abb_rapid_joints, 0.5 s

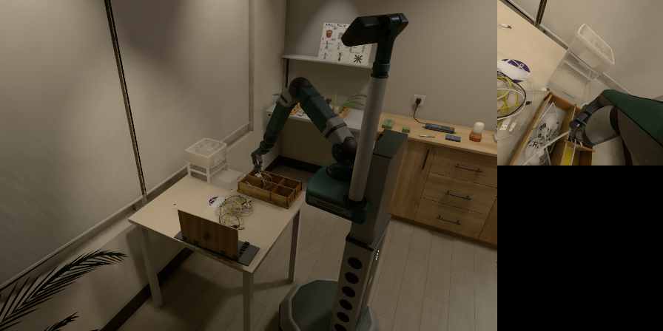R joints 17 49 106 -3 -4, 585 -145 163, -16 0 -99, 96 -23 -16, 0, tips 15 40 124, 24 52 126, 6 51 126. Torso joints 756. Base. Camera -329 1239 1151, 50 -70 -51, -82 -58 0
MoveAbsJ [16.8,49.3,105.7,-3.0,-4.0], vmax, fine, tool0;
g_MoveTo 0.0;
Set_thumb [15.2,40.1,124.4];
Set_index [24.0,51.8,125.9];
Set_middle [6.2,50.7,125.8];
Set_torso [756.2];
Set_base [0.0,0.0,0.0];

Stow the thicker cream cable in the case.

MoveAbsJ [14.5,61.5,101.9,-22.9,-0.7], vmax, fine, tool0;
Set_thumb [15.1,47.2,124.1];
Set_index [23.6,45.3,124.4];
Set_middle [6.5,45.5,124.4];
Set_base [0.1,0.0,0.0];
